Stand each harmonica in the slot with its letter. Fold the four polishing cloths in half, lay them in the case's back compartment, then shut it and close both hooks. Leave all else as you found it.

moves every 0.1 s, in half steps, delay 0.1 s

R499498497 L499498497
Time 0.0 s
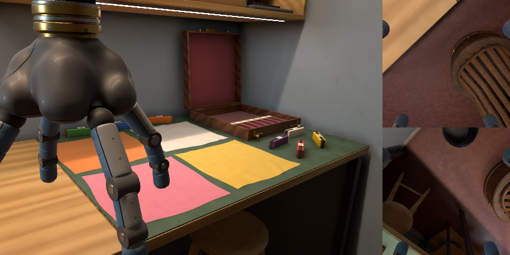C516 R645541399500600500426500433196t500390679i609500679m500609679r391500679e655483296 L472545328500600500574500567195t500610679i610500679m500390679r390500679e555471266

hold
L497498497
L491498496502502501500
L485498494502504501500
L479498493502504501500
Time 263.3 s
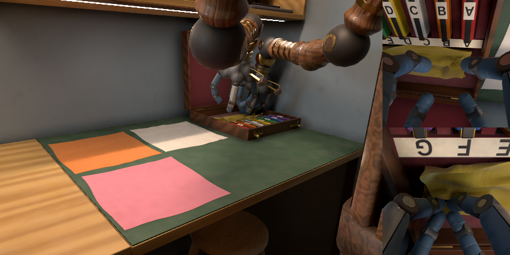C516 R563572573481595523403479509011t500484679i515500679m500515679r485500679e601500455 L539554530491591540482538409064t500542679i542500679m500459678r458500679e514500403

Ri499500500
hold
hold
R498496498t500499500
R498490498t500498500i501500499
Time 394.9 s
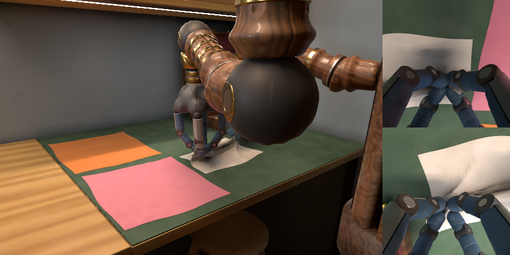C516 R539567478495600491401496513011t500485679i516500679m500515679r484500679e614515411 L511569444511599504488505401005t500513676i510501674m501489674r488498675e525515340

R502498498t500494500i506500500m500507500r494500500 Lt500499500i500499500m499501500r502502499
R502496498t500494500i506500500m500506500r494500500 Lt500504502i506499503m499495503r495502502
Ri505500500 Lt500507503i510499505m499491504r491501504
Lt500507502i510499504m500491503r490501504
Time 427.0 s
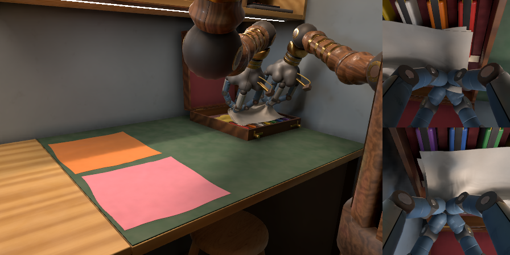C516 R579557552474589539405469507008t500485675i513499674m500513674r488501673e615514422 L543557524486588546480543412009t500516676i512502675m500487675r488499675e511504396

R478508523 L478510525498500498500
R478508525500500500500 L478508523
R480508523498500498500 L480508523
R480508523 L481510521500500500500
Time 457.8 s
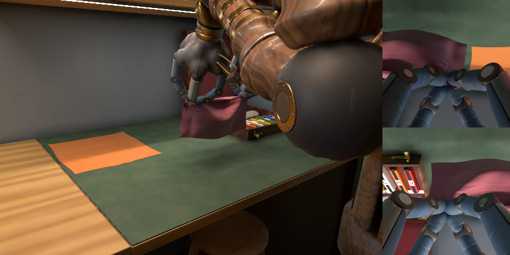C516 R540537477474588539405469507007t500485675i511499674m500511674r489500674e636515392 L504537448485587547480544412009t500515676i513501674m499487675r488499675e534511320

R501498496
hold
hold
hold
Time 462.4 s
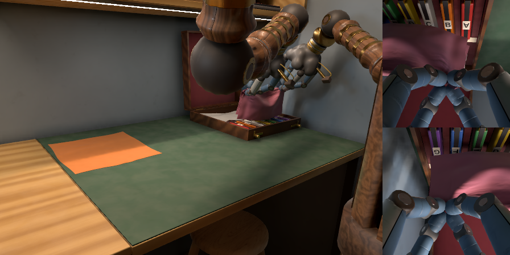C516 R588539541464578552409458501006t500485675i511499674m500511674r489500674e626516405 L552539512476577559474554420009t500515676i513501674m499487675r488499675e514509385

L498498500
R498498498
L498498498
R498496498
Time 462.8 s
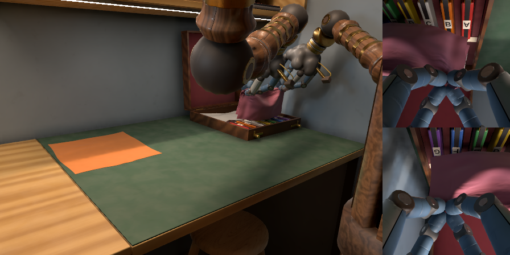C516 R588539541464578552409458501007t500485675i511499674m500511674r489500674e626516406 L552539513476577559474554420009t500515676i513501674m499487675r488499675e514509385

hold
hold
hold
hold
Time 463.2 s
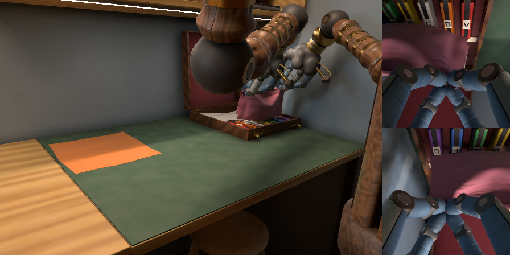C516 R588539541464578552409458501007t500485675i511499674m500511674r489500674e626516406 L552539513476577559474554420009t500515676i513501674m499487675r488499675e514509385

hold
R488504510502500502500 L489504508502500500500
R478510523504500503500 L478510523504500503500
R476512527504500503500 L475512529504500503500
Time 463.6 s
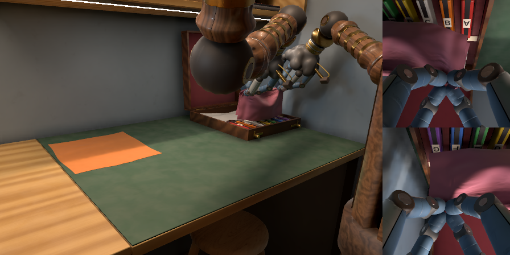C516 R586540543463577553410457501006t500485675i511499674m500511674r489500674e626516406 L550540515476576560474554420009t500515676i513501674m499487675r488499675e514509385

R478510527504500503500 L478510527504500503500
R478510525 L478510525504500503500
R476510525 L478510525
R476510527 L476512525
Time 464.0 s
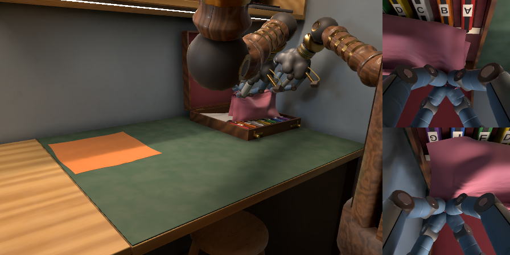C516 R581543550462575554411455500007t500485675i511499674m500511674r489500674e622516411 L545543521474574561473556421009t500515676i513501674m499487675r488499675e513508388

R476512527 L476512527498500498500
R476512527498500498500 L475512529
R476512525496500497500 L476512527498500498500
R476510525496500497500 L476514525497500495500
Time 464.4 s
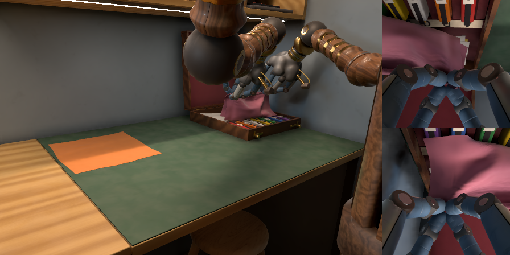C516 R576546556463576553410456500006t500485675i511499674m500511674r489500674e618515417 L540546528475575561474555421009t500515676i513501674m499487675r488499675e511506392

R478512525497500495500 L476512525497502495500
R478512525497500495500 L478514525496502497500
R478514525497502495500 L478514525494500497500
R480516523495502495500 L480514523495500495500
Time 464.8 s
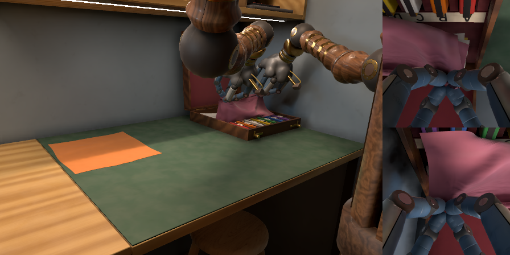C516 R571550562465579550409459501006t500485675i511499674m500511674r489500674e613513425 L535550534477578558474553419009t500515676i513501674m499487675r488499675e509503397

R481516521494500497500e466488535 L481516521495500495500
R481514521495500495500e468486536 L481516519495500495500
R479516519495500495500e472486534 L481516519495500495500
R483516520495500495500 L481516519495500495500
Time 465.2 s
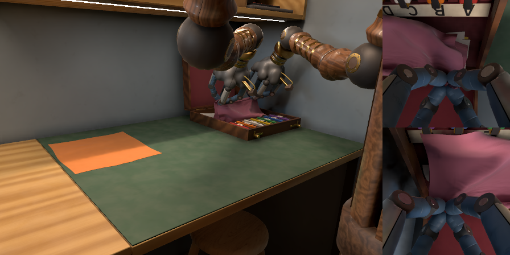C516 R567554568467582547408462503006t500485675i511499674m500511674r489500674e607511432 L531554540479581555476550417009t500515676i513501674m499487675r488499675e508500403

R483516518495500495500 L483518518495500495500
R485516518495500495500 L485516518495500495500
R483516516495500495500 L485518518495500495500
R483518516495500493500 L485518516495500493500
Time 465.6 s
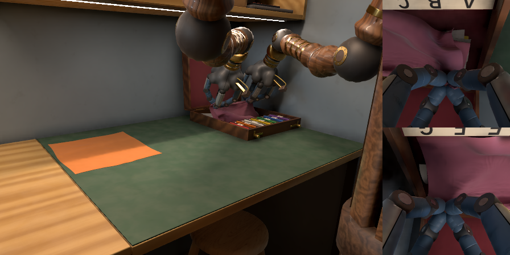C516 R563559573470585543407465505006t500485675i511499674m500511674r489500674e602508438 L527559544482584551478547414009t500515676i513501674m499487675r488499675e507496408

R486518514495500493500 L486520514495502493500
R486518514495502495500 L486518514495502495500
R486518512495502495500 L488518514495500495500
R488514512495500495500 L490516513495500495500
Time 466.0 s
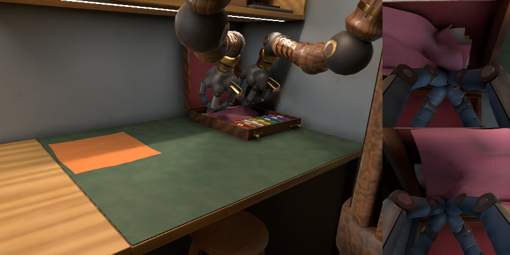C516 R560564576474588539405469507006t500485675i511499674m500511674r489500674e598504445 L525564548486587547480544413009t500515676i513501674m499487675r488499675e506492414

R491512509496500497500 L489512508495500495500
R493508505496500497500 L491508505496500497500
R493504503 L493506503
R494502501
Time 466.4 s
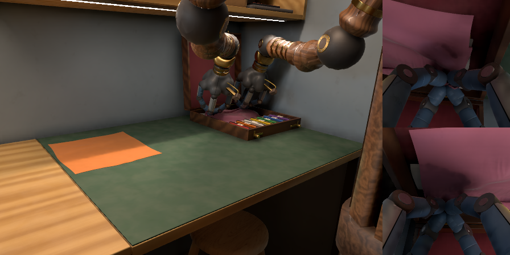C516 R558567579476590536404471508006t500485675i511499674m500511674r489500674e595501450 L523567551488589544481541411009t500515676i513501674m499487675r488499675e507489419

R498502498500500498500 L498500500498500498500
R498498498
L500496498500500500500
hold
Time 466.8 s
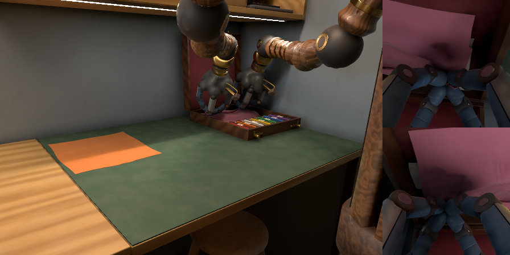C516 R558568579477590536404472508006t500485675i511499674m500511674r489500674e595501451 L522568551489589543481541411009t500515676i513501674m499487675r488499675e507487420

L499498496
hold
hold
R501498496
L499496496
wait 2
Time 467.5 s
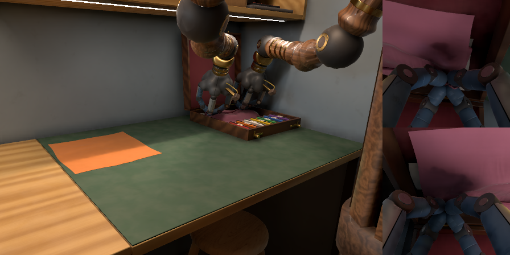C516 R558568579477590536404472508006t500485675i511499674m500511674r489500674e595501451 L522568551488589543481541411009t500515676i513501674m499487675r488499675e507488420

hold
hold
hold
hold
L500498498
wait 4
R498498498
L498500498
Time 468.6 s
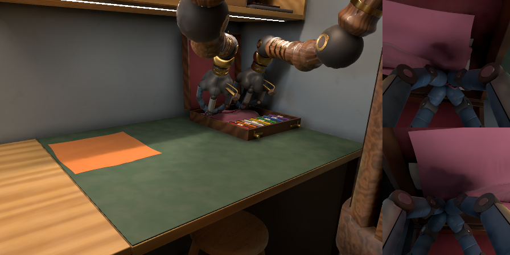C516 R558568579477590536404472508006t500485675i511499674m500511674r489500674e595501451 L522568551488589543481541411009t500515676i513501674m499487675r488499675e507488420

hold
Lt500497499
R498498498t500500501i500501500m500499500r501500500 Lt500499500i498499500m501502499r502501499
Rt500495503i507501503m500506503r494500503 L498496498t500504502i505499502m501495502r495501502
R498494498t500493503i511501504m500511504r489501504 L498494498502500500500t500507503i509499504m501491504r490501504
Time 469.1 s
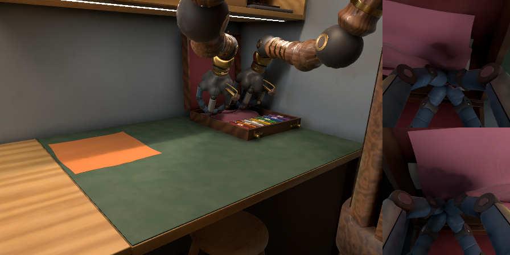C516 R558568579477590536404472508007t500485675i511499674m500511675r489499674e595501451 L522568551488589543481541411009t500515676i513501675m499487675r488499675e507487420

R498490500502500502500t500493503i510501504r490501504 L498490500t500507503i509499504m500490504r490501504
R496486499t500496501 L498486500504500503500t500504501m500494502
R498484500504500503500 L496482501i502500501r497500501
R496480501506500503500 L496482499504500503500
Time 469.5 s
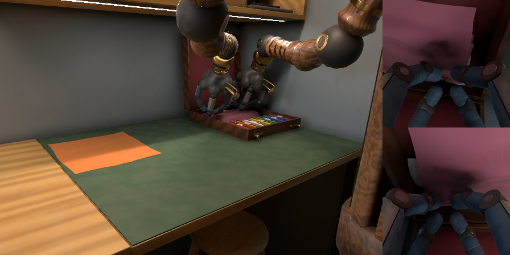C516 R557567579476590536404471507025t500478679i522500678m500522679r478500679e595501451 L522566552488589545481542411025t500523679i522500679m500478679r478500679e507488419

R496480501505500505500 L496480499505500505500
R498478500505500505500 L498480498507500505500
R500478498507500505500 L498480498507500505500e492502497
R503478492509500507500 L503480492509500507500
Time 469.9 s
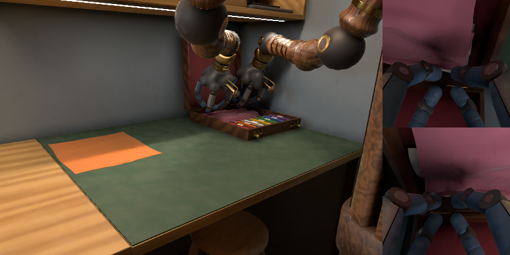C516 R557563580473588540405468506026t500477679i523500679m500522679r478500679e595502449 L521562553485586548480545413026t500523679i522500679m500477679r477500679e506489418

R508478485509500507500 L506478487509500507500
R516478478509500507500 L514478478509500507500
R518478474511500508500 L516478472511500508500
R519480471511500508500 L519480469509500507500
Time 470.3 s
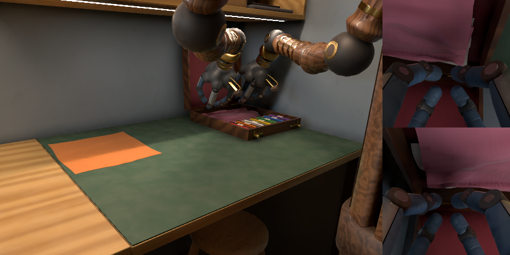C516 R558558578469583545407463504026t500477679i523500679m500522679r478500679e599506443 L523558550481582553477549416026t500523679i522500679m500477679r477500679e505493413

R521480467507500505500 L521480467507500505500
R522480461505500505500 L524482461506500503500
R523482457 L523484457504498503500
R523484455 L523482455
